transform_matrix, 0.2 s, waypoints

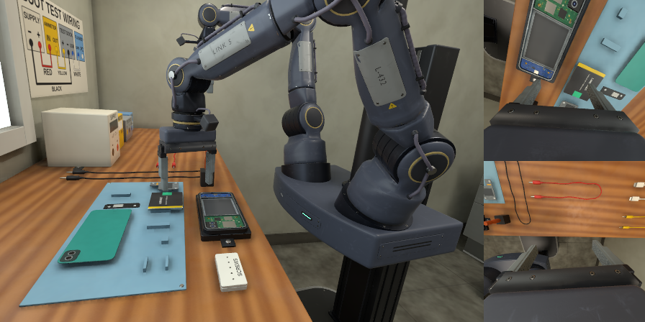R 362 -361 1070, 0 0 -100, 0 -100 0, 110. L 472 13 873, 0 0 -100, 97 23 0, 93. Camera 550 571 1085, -33 -90 -27, -94 32 7
right matrix: 1.000 0.000 -0.002 0.362 0.000 -1.000 0.000 -0.361 -0.002 0.000 -1.000 1.070; gripper: 0.110
left matrix: -0.228 0.974 -0.003 0.472 0.974 0.228 0.004 0.013 0.004 -0.002 -1.000 0.873; gripper: 0.093

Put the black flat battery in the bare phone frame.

right matrix: 1.000 0.000 -0.001 0.362 0.000 -1.000 -0.001 -0.361 -0.001 0.001 -1.000 1.070
left matrix: -0.611 0.791 0.002 0.487 0.791 0.611 0.007 0.015 0.004 0.005 -1.000 0.875
